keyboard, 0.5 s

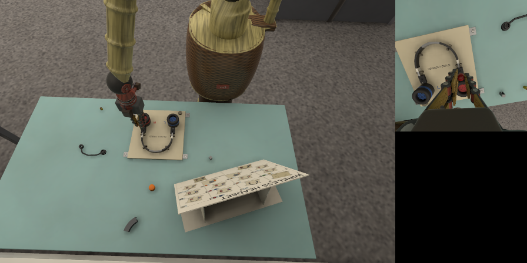R -246 801 459, 0 100 0, -98 0 19, 17. Base. Camera 887, 2 88 47, 100 -2 0

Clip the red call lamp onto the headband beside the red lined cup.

> d3 x17
